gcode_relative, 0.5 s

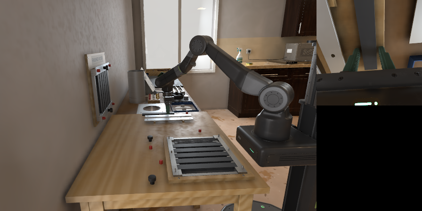R 501 -500 14, 0 0 -100, 1 -100 0, 40. Base. Camera 591 824 464, -2 -96 -29, -100 3 -3

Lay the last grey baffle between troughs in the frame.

G91 G1 X0.0 Y0.0 Z0.3 A0.0 B0.0 C0.0 S0.3
